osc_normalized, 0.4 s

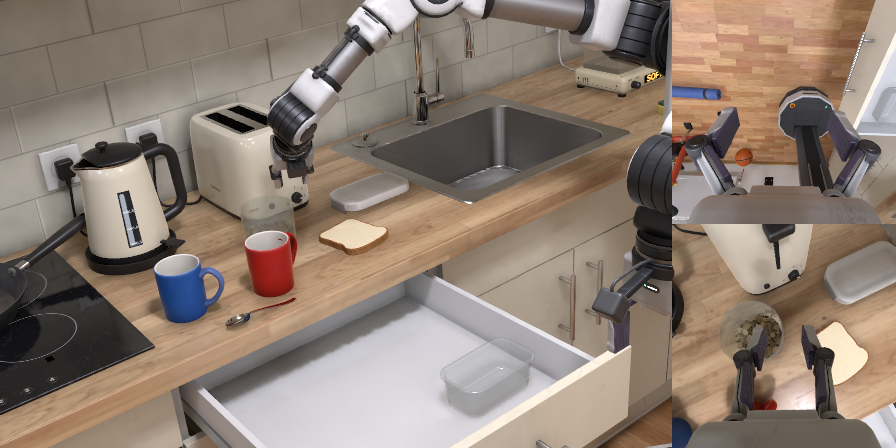R 580 -627 146, -27 -61 -74, -91 41 0, 40. L 680 247 206, 0 0 -100, 0 -100 0, 96. Camera 1349 689 767, -49 -76 -43, -81 58 -10

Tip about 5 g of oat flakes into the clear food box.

[-0.023, -0.081, -0.206, 0.009, -0.010, -0.001, 0.16, 0.000, 0.000, 0.000, 0.000, 0.000, 0.000, -1.00]
